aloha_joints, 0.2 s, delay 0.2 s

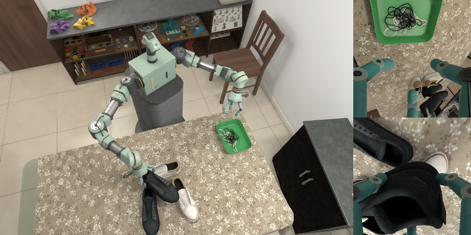R joints 99 65 -98 83 -114 95 27, 538 -468 200, 17 7 -98, -77 63 -9, 90, tips 0 -55 147, 45 25 146, -47 26 147. L joints 69 35 -32 92 130 -139 -74, 578 218 294, 24 -37 -90, 96 20 17, 70, tips 0 43 146, 37 -21 147, -37 -21 147. Torso joints 339. Base. Camera 994 -568 1564, -41 32 -85, 64 77 -1
[1.208, 0.617, -0.560, 1.605, 2.271, -2.432, -1.289, 0.49, 0.000, 0.043, 0.146, 0.037, -0.021, 0.147, -0.037, -0.021, 0.147, 1.719, 1.142, -1.710, 1.444, -1.991, 1.656, 0.470, 0.64, 0.000, -0.055, 0.147, 0.045, 0.025, 0.146, -0.047, 0.026, 0.147, 0.339, 0.000, 0.000, 0.000]

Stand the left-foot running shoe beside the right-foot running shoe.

[1.207, 0.618, -0.560, 1.607, 2.271, -2.431, -1.289, 0.49, 0.000, 0.043, 0.146, 0.037, -0.021, 0.147, -0.037, -0.021, 0.147, 1.689, 0.940, -1.712, 1.273, -2.062, 1.622, 0.999, 0.53, 0.000, -0.029, 0.143, 0.016, 0.007, 0.139, -0.016, 0.004, 0.139, 0.340, 0.000, 0.000, 0.000]
